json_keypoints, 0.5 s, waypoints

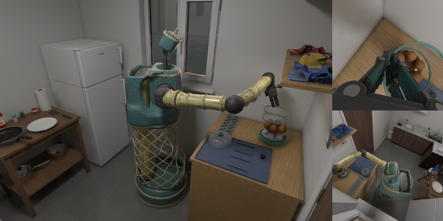R 931 -34 269, 43 -1 -90, -3 -100 -1, 5. Base. Camera 319 -1563 956, -15 87 -47, 99 17 0
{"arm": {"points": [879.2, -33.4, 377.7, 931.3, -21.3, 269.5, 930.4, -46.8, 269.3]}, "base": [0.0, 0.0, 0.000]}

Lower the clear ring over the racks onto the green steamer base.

{"arm": {"points": [895.0, -53.2, 355.4, 946.9, -44.4, 247.1, 946.2, -64.3, 247.0]}}
